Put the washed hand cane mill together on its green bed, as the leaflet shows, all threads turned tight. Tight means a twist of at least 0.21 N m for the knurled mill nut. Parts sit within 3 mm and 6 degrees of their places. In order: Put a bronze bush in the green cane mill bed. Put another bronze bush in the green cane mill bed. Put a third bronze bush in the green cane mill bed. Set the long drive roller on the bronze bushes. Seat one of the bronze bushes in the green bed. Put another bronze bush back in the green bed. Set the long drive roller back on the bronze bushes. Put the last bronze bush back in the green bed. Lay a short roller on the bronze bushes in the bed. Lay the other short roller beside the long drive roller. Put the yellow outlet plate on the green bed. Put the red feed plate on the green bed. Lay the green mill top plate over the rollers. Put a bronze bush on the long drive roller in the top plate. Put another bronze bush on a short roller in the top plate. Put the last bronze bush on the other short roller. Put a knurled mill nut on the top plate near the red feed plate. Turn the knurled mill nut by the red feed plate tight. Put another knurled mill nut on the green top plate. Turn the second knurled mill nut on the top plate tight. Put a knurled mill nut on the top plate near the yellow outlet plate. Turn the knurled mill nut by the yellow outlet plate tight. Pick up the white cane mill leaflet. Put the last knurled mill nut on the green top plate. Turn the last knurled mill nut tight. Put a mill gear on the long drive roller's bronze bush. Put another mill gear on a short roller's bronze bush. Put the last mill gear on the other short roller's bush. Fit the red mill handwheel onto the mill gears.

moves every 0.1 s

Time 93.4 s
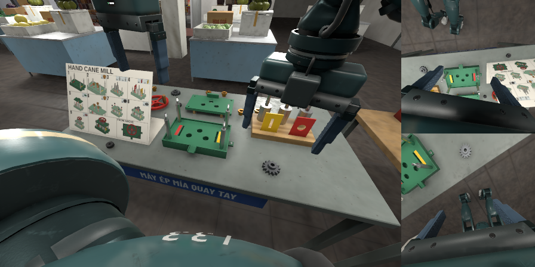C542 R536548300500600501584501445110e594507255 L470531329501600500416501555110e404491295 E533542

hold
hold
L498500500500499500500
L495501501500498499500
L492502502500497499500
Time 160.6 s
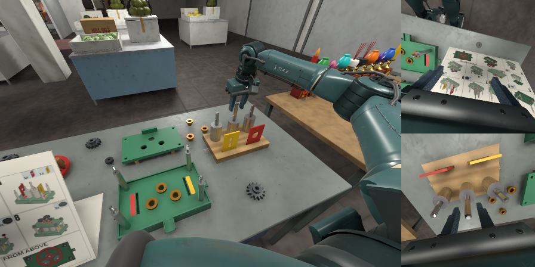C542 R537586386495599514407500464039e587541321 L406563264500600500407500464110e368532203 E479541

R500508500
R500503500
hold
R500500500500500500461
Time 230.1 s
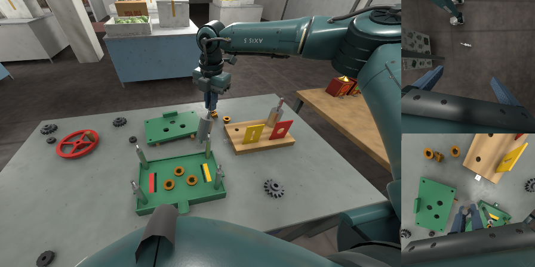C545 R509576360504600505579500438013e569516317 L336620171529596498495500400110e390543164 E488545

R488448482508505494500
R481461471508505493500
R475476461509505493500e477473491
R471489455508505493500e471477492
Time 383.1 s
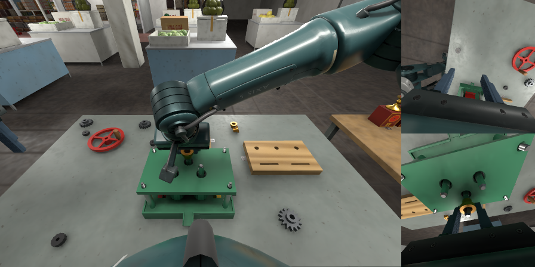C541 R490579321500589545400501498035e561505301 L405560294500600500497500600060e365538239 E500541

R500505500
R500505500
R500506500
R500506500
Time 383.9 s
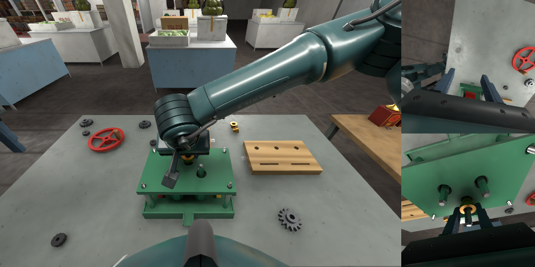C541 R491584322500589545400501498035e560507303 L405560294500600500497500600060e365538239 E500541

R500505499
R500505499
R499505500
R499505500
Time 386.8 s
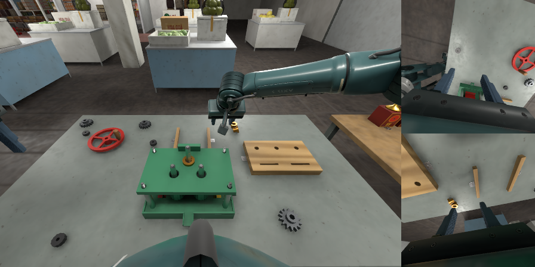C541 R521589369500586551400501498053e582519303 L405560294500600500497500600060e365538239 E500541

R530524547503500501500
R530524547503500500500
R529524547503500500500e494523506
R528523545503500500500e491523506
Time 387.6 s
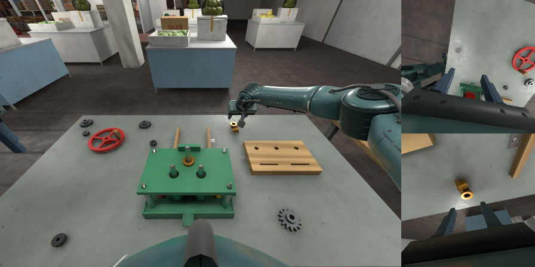C541 R543606401499583556400500498056e578539307 L405560294500600500497500600060e365538239 E500541

R500501503501500500500
hold
R499500500
hold
hold
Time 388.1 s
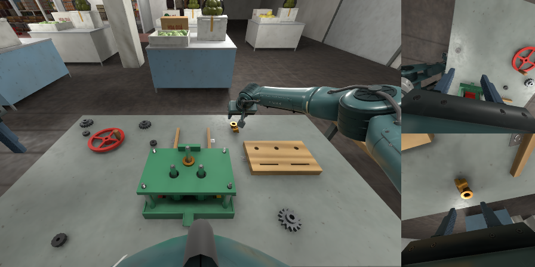C541 R543607401499583556400500498056e577540307 L405560294500600500497500600060e365538239 E500541

R500509503
R500518507501499500500
R499524510
R499525510502500500500
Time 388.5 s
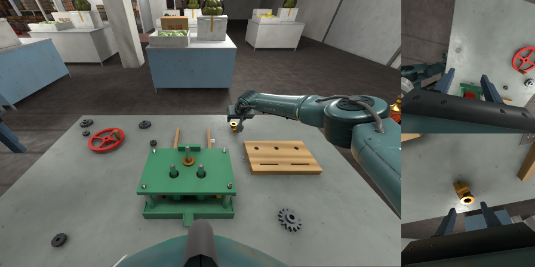C541 R543615405499582557400500498056e573545308 L405560294500600500497500600060e365538239 E500541

R499521508
R500516507
R500508504
R500503501
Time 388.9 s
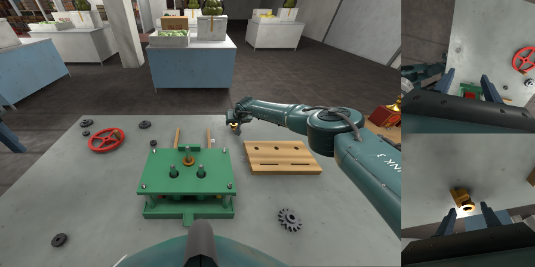C541 R543620407499582558400500498056e568551308 L405560294500600500497500600060e365538239 E500541

hold
R501500500500500500460
R500500500500500500460
R500500500500500500460
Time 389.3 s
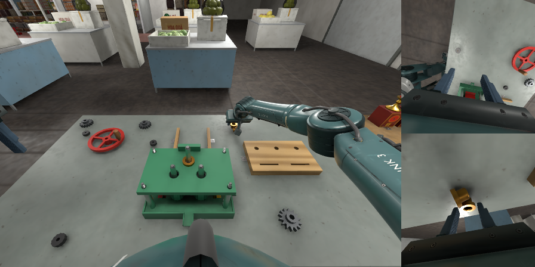C541 R543621407499581558400500498037e568552308 L405560294500600500497500600060e365538239 E500541

R500500500500500500460
R500500500500500500465
hold
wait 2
R500490500
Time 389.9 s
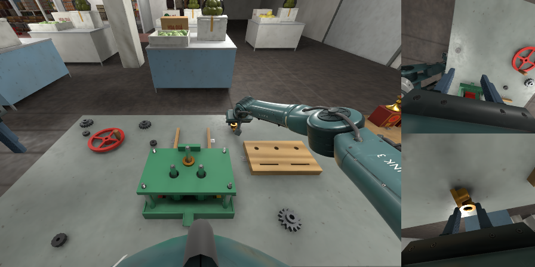C541 R543620407499582558400500498034e568552308 L405560294500600500497500600060e365538239 E500541

R499477500
R499461498500499500500
R497448497500497500500
R498441497500497500500
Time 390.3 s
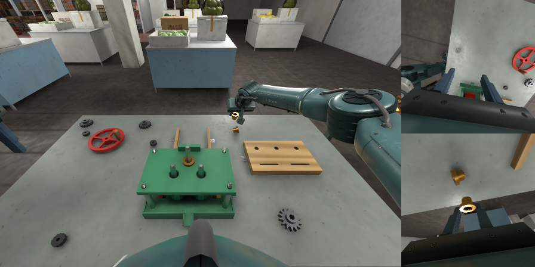C541 R542602406498581558400500495034e574542308 L405560294500600500497500600060e365538239 E500541

R497438496499497500500
R496439495499497500500
R495439495500497500500
R492441489500497500500
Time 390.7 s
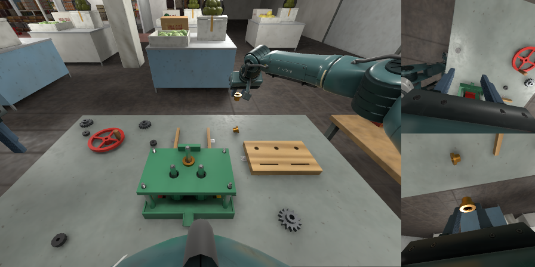C541 R540575403495582558400501491034e578528306 L405560294500600500497500600060e365538239 E500541

R487448479500497500500
R478461467500497500500e512468487
R471477456500497500500
R468491450499497499500
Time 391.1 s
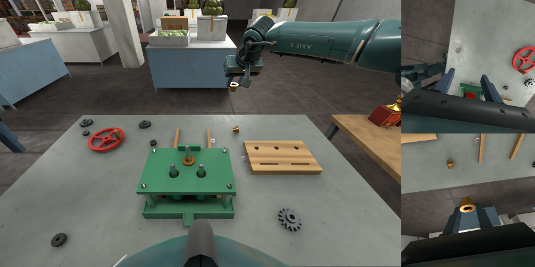C541 R530560388493581558401501486034e583515301 L405560294500600500497500600060e366538239 E500541

R467497448499497500500
R467501448499497500500
R467501448500497500500
R465501447500497500500
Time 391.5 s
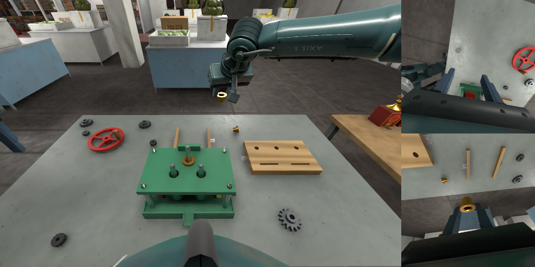C541 R517560368491581557402501482034e586508297 L405560294500600500497500600060e365538239 E500541

R466501447499498500500
R465501447499497500500e485484497
R466501448499497500500e482483497
R466500447500497500500
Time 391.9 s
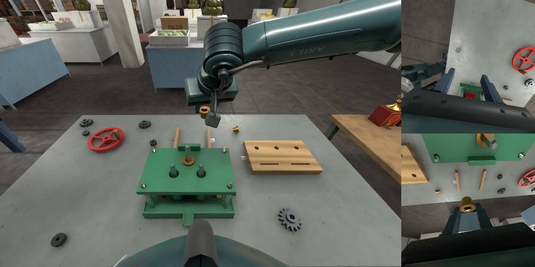C541 R500560342488582556402501478034e580501296 L405560294500600500497500600060e365538239 E500541

R466500447500497500500
R467500448
R468502450499498500500
R471510455500497500500e466490499
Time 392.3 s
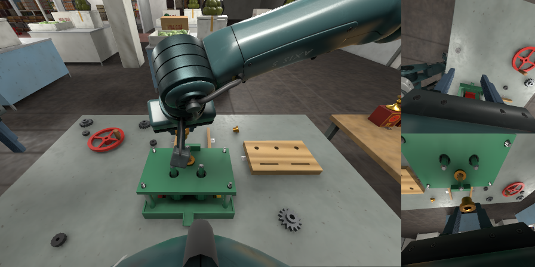C541 R486561320486582556403501474034e567496295 L405560294500600500497500600060e366538239 E500541

R476519463500497500500e467495500
R485523477
R494520491499499500500
R499512498
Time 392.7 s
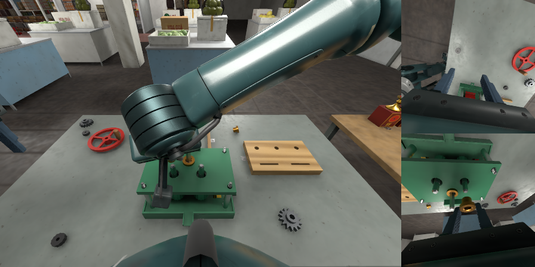C541 R481570311485582555404501472034e557496296 L405560294500600500497500600060e366538239 E500541

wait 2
R500500500
hold
R500502500
R500504499
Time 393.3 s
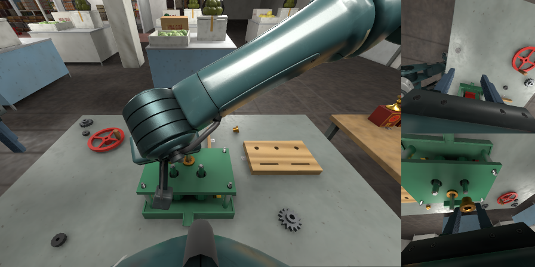C541 R481570311485582555404501472034e556497297 L405560294500600500497500600060e365538239 E500541

R500506499
R500506499500500501500
R500505499
R500505499
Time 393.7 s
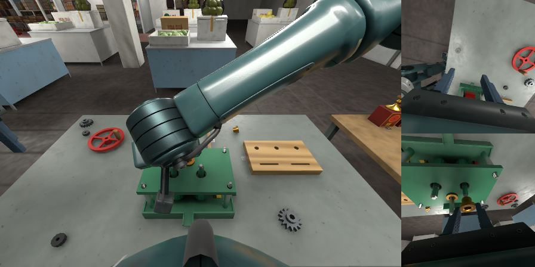C541 R481573311484582555404500472034e556498297 L405560294500600500497500600060e365538239 E500541

R500506500
R500506500
R500505500
R501505500
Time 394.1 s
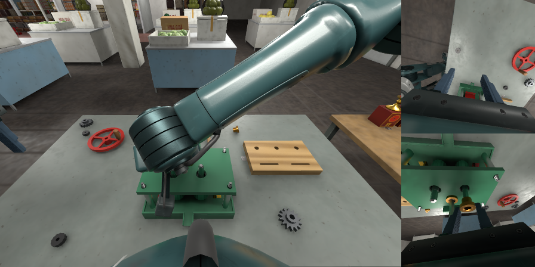C541 R481575311484582555404500472034e555499298 L405560294500600500497500600060e365538239 E500541

R501505500
R500505500
R499506500
R500506500
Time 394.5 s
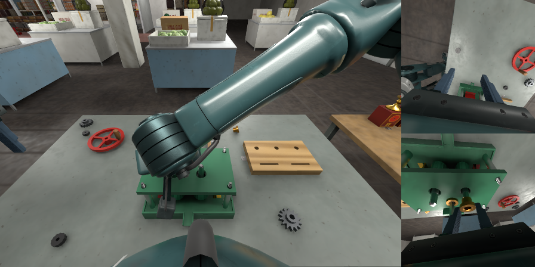C541 R481578311484582555404500472034e554500299 L405560294500600500497500600060e365538239 E500541

R500505500
R500505500
R500506500
R500506500
